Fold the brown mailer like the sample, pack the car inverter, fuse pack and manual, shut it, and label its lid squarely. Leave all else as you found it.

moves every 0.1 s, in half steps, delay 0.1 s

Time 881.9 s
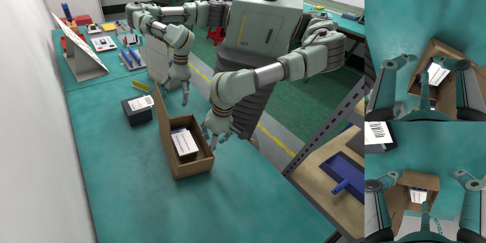C546 R502625407495597477600502490103t500440647i552530647m449530647e458564473 L535628350500600500470500405040t500528647i524486647m476486646e602552369

R518496478498492500500 L536496487500492500500 B500503483
R520498476500492500500 L538498484500492500500 B500503482
R519498474500492500500 L538498484500490500500 B500503481
R519498474500490500500 L540498486500490500500 B501504481
R519498472500490500500 L540498484500490500500 B500504481
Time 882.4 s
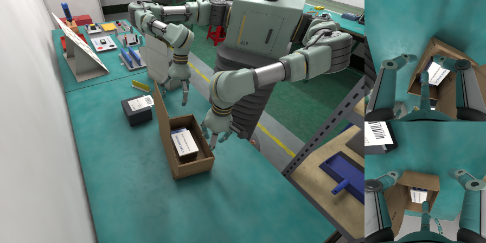C546 R502625408495597477599502490103t500440647i552530647m449530647e461564475 L535628350500600500470500405040t500528647i524486647m476486646e602551365

R521496471500490500500 L542498484500490500500 B500504480
R521496470500490500500 L544498483500490500500 B500504479
R521496471500488500500 L544496485500490500500 B501504478
R523498469500488500500 L546496483500490500500 B501504478
R522498467500488502500 L545498481500488500500 B500504478
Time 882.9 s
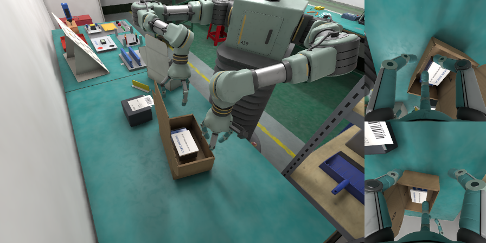C546 R502625408496597477600502490103t500440647i552530647m449530647e464564478 L535628350500600500470500405040t500528647i524486647m476486646e603550360

R524498467500490500500 L547498481500488500500 B500505477
R524496467498488500500e511494463 L549498480500488500500 B500505476
R526496466498488500500 L549496480500488500500 B501505476
R524498467500488500500 L549498480500488500500 B500504476
R524496465500488500500 L549496480500488500500 B500505475
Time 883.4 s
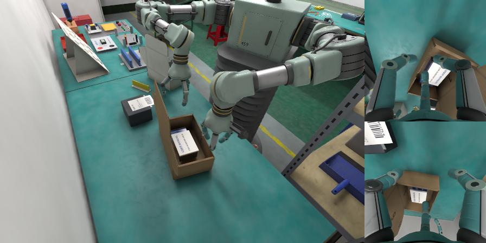C546 R503625408495597477599503490103t500440647i552530647m449530647e468563480 L535628350500600500470500405040t500528647i524486647m476486646e603549355

R524496465500488500500 L549496480500488500500 B500505475
R526496464500486500500 L551496482500488500500 B501505474
R525498462500486500500 L553498477500486500500 B501505474
R523498463500486500500 L553498477500486500500 B500505474
R525498462498488500500 L551498480500486500500 B500505474
